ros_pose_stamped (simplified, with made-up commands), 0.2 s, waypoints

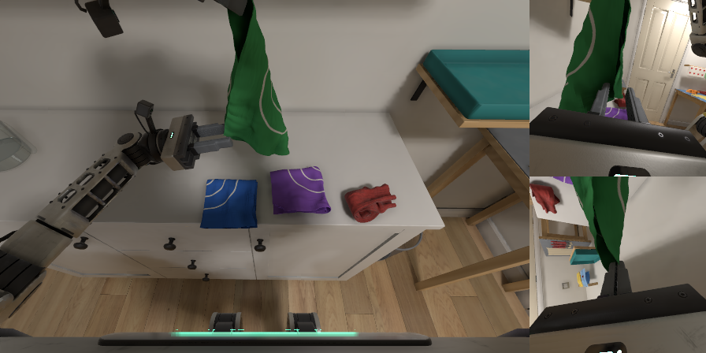R 472 41 1186, 53 -63 -57, 76 65 -1, 2. L 439 77 976, 1 -98 20, -100 -2 -4, 29. Base. Head 0 54. Camera 113 0 1286, 58 0 -81, 0 -100 0
right_pose: {position: {x: 0.4718, y: 0.0412, z: 1.1858}, orientation: {x: 0.369, y: 0.806, z: -0.198, w: 0.418}}
right_gripper: {position: 0.0019}
left_pose: {position: {x: 0.4385, y: 0.0773, z: 0.9757}, orientation: {x: 0.440, y: -0.455, z: 0.563, w: 0.531}}
left_gripper: {position: 0.0290}
base: {forward: 0.0000, left: 0.0000, turn_left: 0.000}
head: {pan: 0.000, tilt: 0.948}

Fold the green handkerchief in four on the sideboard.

right_pose: {position: {x: 0.4719, y: 0.0414, z: 1.1860}, orientation: {x: 0.369, y: 0.806, z: -0.199, w: 0.418}}
right_gripper: {position: 0.0000}
left_pose: {position: {x: 0.4400, y: 0.0733, z: 0.9757}, orientation: {x: 0.440, y: -0.456, z: 0.562, w: 0.531}}
left_gripper: {position: 0.0257}
